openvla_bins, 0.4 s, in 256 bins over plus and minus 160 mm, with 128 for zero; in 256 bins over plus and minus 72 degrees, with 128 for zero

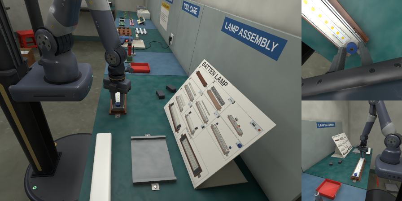R -152 9 799, -8 82 57, 95 24 -21, 32. Base. Camera 527, 9 -82 -57

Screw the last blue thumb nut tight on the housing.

128 128 128 130 110 116 0 128 128 128
